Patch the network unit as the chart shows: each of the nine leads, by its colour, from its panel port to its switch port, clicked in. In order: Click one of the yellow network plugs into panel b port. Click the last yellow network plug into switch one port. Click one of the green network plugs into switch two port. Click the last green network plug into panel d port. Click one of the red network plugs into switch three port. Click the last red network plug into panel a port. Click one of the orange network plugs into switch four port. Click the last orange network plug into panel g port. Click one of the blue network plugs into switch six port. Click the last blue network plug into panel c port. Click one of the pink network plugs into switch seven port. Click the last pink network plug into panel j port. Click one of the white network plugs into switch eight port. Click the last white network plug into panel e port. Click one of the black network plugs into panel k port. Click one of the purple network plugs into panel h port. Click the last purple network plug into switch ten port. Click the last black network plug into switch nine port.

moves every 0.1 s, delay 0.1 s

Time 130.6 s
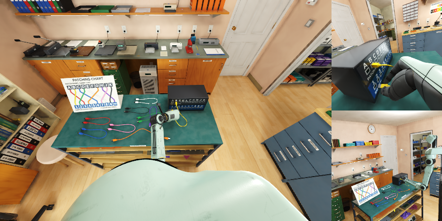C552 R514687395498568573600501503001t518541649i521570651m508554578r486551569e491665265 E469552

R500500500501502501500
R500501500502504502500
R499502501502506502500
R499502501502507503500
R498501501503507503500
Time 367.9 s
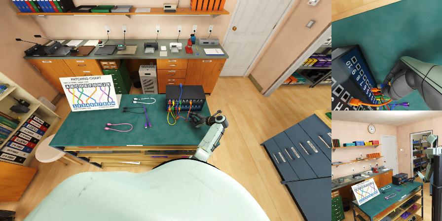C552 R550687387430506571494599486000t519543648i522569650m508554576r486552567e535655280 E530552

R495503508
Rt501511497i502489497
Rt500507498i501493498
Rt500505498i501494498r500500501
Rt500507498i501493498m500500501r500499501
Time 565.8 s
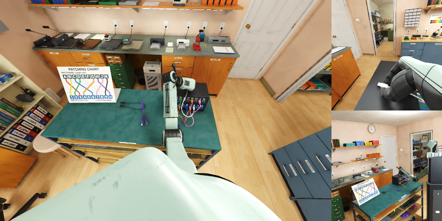C552 R541640421510579561599500484005t521539649i521573650m508552589r487549580e508637311 E559552

Rt499505500
Rt499504499i500498499
Rt499509497i501493497m500500498r500500497
Rt500513495i502489495m500500496r500500496
Rt500514495i502489496
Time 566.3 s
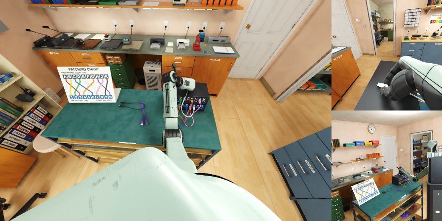C552 R541640421510579561599500484001t521541649i522569650m508552588r487549578e508637311 E559552

Rt500514496i502489497m500500496r500500497
Rm500500496r500500497
Rm500500496r500500497
Ri501488496m500500496r500501497
Rm500500496r500501497
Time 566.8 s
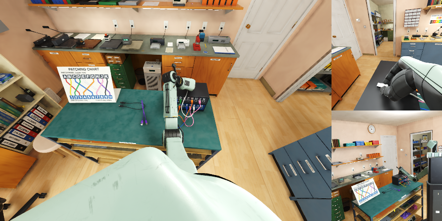C552 R542640421510579561599500484000t521542649i522569650m508553581r487549573e508637311 E559552

R500497500
R500489500m500501497r500501497
R499483495t501511497i502490497r500501497
R498482485500500501500t501507498i501494498m500501498
R496487472t501506498i501495498r500501500
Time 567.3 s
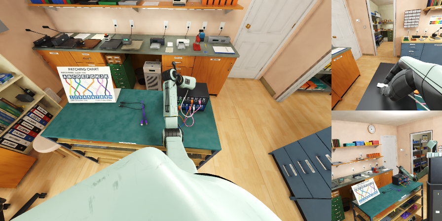C552 R541635419510579561599500484001t520542649i522570650m508554577r487551568e507636312 E559552

R494494461499500502500m500500501
R492499455499499503500t501508498i501493498m500500501
R492500452t501509498i501491498
R493501451499500502500t501510497i501490497m500500499r500500499
R493501451498500503500t502511497i502488496
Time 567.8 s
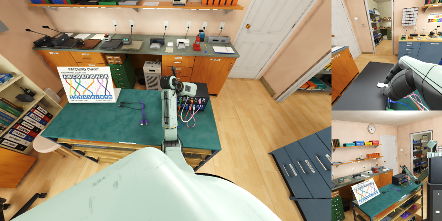C552 R537633396506579561599503485001t520542649i521570650m508554577r487551569e507646301 E559552

R492501452498500503500t502513496i502487495
R492502452498500503500i502488496
R494512462
R497528480499500501500
R499536497499500501500
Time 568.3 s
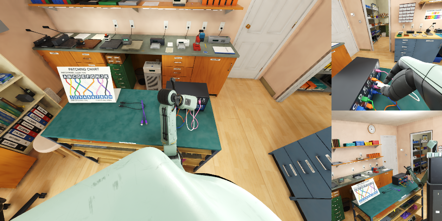C552 R533636373502580559599508486001t520542649i521570650m508554576r487551568e506655286 E559552

R501534508t502511497i502490497
R501526511t501509497i501491497
R501518509t501511497i501490497
R501511506t502512496i502488496
Rt502511497i502490497
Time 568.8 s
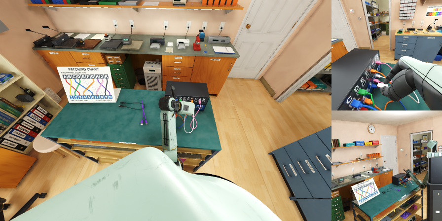C552 R534651376502581559599508486001t520542649i521570650m508554576r487551568e507659277 E559552

Rt501507498i501494498
Rt501505498i500495498m500500501
Rr500500501
Rt501506499m500500502r500500502
hold
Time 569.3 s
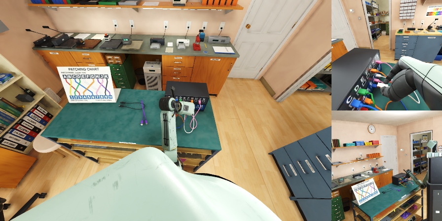C552 R534652377502581559599508486001t520541648i521570650m508554577r487551568e507660277 E559552

hold
hold
hold
hold
R500500507501500501500
R500499515502500503500
